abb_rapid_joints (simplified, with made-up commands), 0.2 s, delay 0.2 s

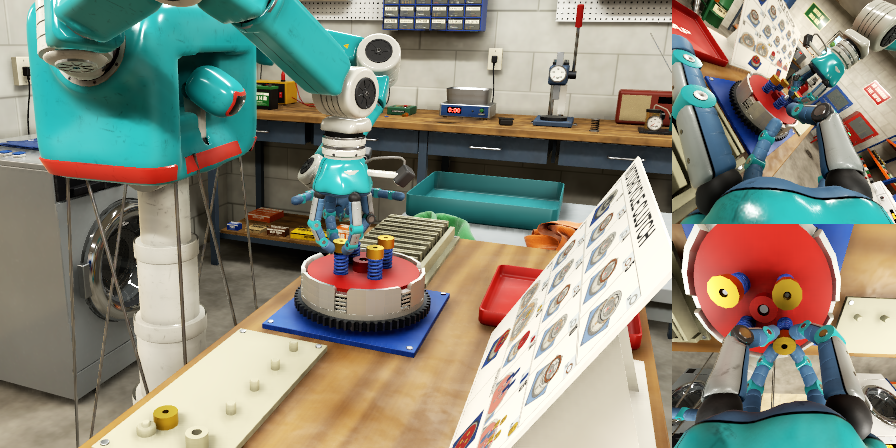R joints 100 58 -113 110 -81 56 22, 427 -234 962, 0 0 -100, -74 -67 0, 19, tips 0 -16 123, 17 0 122, 0 17 122, -16 0 123. L joints 84 25 -127 113 -55 -72 -39, 388 -44 979, 52 -85 1, 0 2 100, 12, tips 0 13 123, 96 0 109, 0 -13 123, -93 0 111. Torso joints 508. Base. Camera 657 -1074 1242, -26 92 -28, 96 28 2
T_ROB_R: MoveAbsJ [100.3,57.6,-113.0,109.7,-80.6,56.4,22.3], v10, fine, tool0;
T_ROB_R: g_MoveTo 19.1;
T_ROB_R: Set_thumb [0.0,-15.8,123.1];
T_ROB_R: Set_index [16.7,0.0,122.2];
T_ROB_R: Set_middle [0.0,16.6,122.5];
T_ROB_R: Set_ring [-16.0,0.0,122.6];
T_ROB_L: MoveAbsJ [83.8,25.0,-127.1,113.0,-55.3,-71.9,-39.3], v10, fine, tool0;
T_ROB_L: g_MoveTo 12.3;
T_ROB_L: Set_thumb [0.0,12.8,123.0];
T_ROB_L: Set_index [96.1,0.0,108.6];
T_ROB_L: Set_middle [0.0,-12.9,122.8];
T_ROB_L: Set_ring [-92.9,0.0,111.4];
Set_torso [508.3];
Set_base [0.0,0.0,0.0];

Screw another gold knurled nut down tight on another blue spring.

T_ROB_R: MoveAbsJ [102.2,56.8,-115.6,109.3,-78.8,54.8,72.6], v60, fine, tool0;
T_ROB_R: g_MoveTo 4.4;
T_ROB_R: Set_thumb [0.0,-4.1,117.4];
T_ROB_R: Set_index [2.6,0.0,115.0];
T_ROB_R: Set_middle [0.0,1.7,115.2];
T_ROB_R: Set_ring [-0.5,0.0,114.8];
T_ROB_L: Set_thumb [0.0,12.4,123.2];
T_ROB_L: Set_index [95.7,0.0,108.9];
T_ROB_L: Set_middle [0.0,-12.8,122.9];
T_ROB_L: Set_ring [-96.2,0.0,108.3];
